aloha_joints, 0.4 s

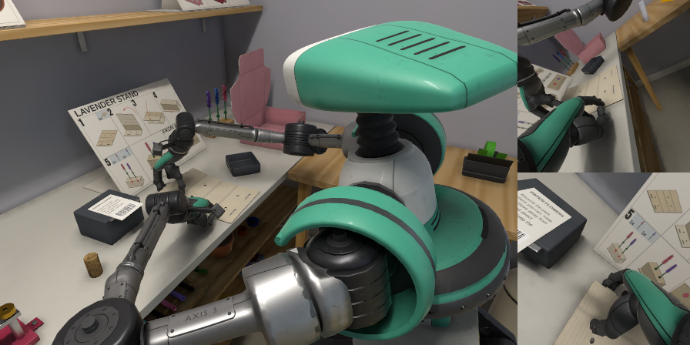R joints 87 23 -60 74 49 -84 40, 677 -94 26, -19 0 -98, 98 3 -19, 51, tips 15 12 125, 24 79 125, 6 78 125, -10 40 66, -21 39 60. L joints 92 46 -85 111 88 -43 -13, 501 -3 0, 4 -15 -99, -29 94 -16, 0, tips 32 -78 94, 29 -110 121, 6 -40 64, -10 -37 59, -22 -37 55. Torso joints 125. Base. Camera 45 533 556, 41 -77 -49, -89 -47 -2
[1.612, 0.806, -1.492, 1.930, 1.540, -0.743, -0.226, 0.00, 0.032, -0.078, 0.094, 0.029, -0.110, 0.121, 0.006, -0.040, 0.064, -0.010, -0.037, 0.059, -0.022, -0.037, 0.055, 1.520, 0.399, -1.052, 1.285, 0.860, -1.471, 0.695, 0.54, 0.015, 0.012, 0.125, 0.024, 0.079, 0.125, 0.006, 0.078, 0.125, -0.010, 0.040, 0.066, -0.021, 0.039, 0.060, 0.125, 0.000, 0.000, 0.000]

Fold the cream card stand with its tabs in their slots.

[1.622, 0.783, -1.515, 1.910, 1.510, -0.779, -0.198, 0.00, 0.032, -0.078, 0.094, 0.025, -0.092, 0.125, 0.006, -0.040, 0.064, -0.010, -0.037, 0.059, -0.022, -0.037, 0.056, 1.409, 0.542, -1.075, 1.585, 0.652, -1.338, 0.868, 0.32, 0.016, 0.028, 0.123, 0.023, 0.071, 0.124, 0.006, 0.071, 0.123, -0.010, 0.040, 0.063, -0.020, 0.039, 0.057, 0.124, 0.000, 0.000, 0.000]
